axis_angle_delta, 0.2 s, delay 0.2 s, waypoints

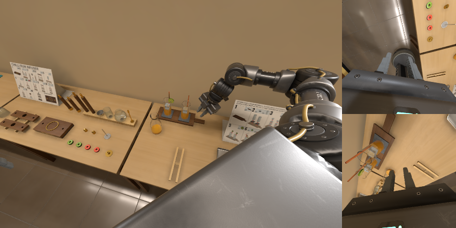R 445 -426 250, 23 22 -95, -97 0 -23, 24. L 505 394 383, 0 0 -100, 26 -96 0, 42. Base. Head -30 51. Camera 116 -38 835, 54 -31 -78, -50 -87 0

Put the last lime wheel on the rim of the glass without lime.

right position: -14.2 -4.5 -2.0; rotation: -0.28 -0.09 0.96 31.9
left position: 0.0 0.1 0.0
base: 0.0 0.0 0.0
